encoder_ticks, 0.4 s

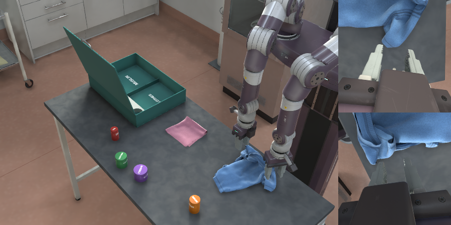R joints -19 59 50 72 -62 0 -9, 343 -94 92, -3 0 -100, 100 -1 -3, 35. L joints -18 64 44 72 -71 1 -31, 363 95 84, -1 1 -100, -87 49 1, 44. Torso joints 989. Base. Camera 1330 620 1317, -47 -58 -66, -77 64 0
1837,2721,2622,2866,1342,2045,1948,35,1848,2779,2547,2869,1240,2054,1699,44,989,0,0,2048

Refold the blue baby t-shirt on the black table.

1794,2741,2640,2815,1364,2051,1967,35,1841,2754,2668,2762,1162,2054,1622,44,989,0,0,2048
